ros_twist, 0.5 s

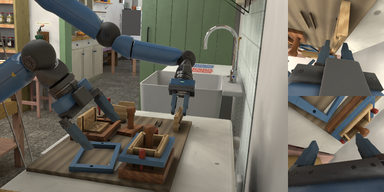R 553 -256 128, 59 21 -78, 33 82 46, 94. L 683 186 72, 0 -65 -76, 100 0 0, 31. Base. Camera 825 -974 397, -22 95 -23, 97 24 4

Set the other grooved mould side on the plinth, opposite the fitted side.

right_twist: {linear: {x: 0.000, y: 0.000, z: 0.000}, angular: {x: 0.00, y: 0.00, z: 0.00}}
right_gripper: {position: 0.094}
left_twist: {linear: {x: 0.000, y: 0.000, z: -0.001}, angular: {x: 0.00, y: 0.00, z: 0.00}}
left_gripper: {position: 0.000}
cmd_vel: {linear: {x: 0.000, y: 0.000}, angular: {z: 0.000}}
